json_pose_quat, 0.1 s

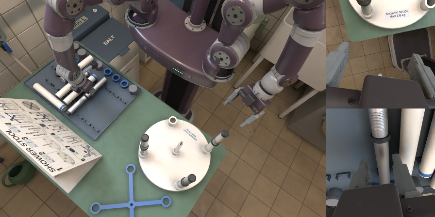R 371 -239 71, -22 -6 -97, 9 -99 4, 37. L 138 341 239, 37 -15 -92, -37 -93 0, 94. Base. Camera 618 258 968, -39 -18 -90, -60 79 10
{"right": {"position": [0.371, -0.239, 0.071], "rotation": [0.026, 0.992, 0.044, -0.113], "gripper": 0.037}, "left": {"position": [0.138, 0.341, 0.239], "rotation": [0.038, 0.961, -0.183, 0.201], "gripper": 0.094}, "base": [0.000, 0.000, 0.000]}

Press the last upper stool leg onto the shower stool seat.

{"right": {"position": [0.370, -0.246, 0.068], "rotation": [0.008, 0.987, 0.012, -0.161]}, "left": {"position": [0.139, 0.341, 0.239], "rotation": [0.039, 0.962, -0.183, 0.201]}}
